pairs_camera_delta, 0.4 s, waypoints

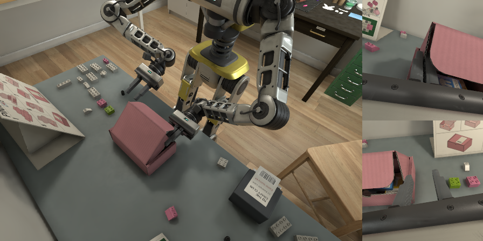R -191 -105 789, -66 74 -15, -75 -61 26, 37. L -52 73 698, -65 60 -47, -76 -57 31, 2. Base. Camera 699, 5 -62 -79

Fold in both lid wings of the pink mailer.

R: position x=-4 y=-10 z=-14 rotation rx=+15.9 ry=+0.5 rz=-5.1 grip=+6 | L: position x=+0 y=+1 z=+1 rotation rx=+0.4 ry=+0.2 rz=-0.1 grip=-2 | base forward=+0 left=+0 turn_left=+0.0
